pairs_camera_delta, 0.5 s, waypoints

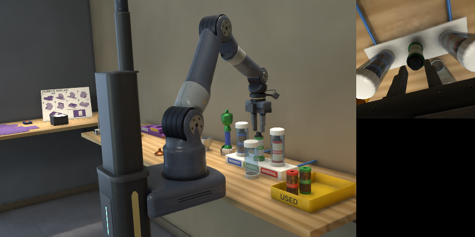R 342 44 1613, 5 98 17, 54 11 -84, 34. Base. Camera 503, -5 -99 -16

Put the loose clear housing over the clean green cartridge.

position x=-35 y=-15 z=-71 rotation rx=+0.1 ry=+0.4 rz=+0.0 grip=+40 | base forward=+0 left=+0 turn_left=+0.0
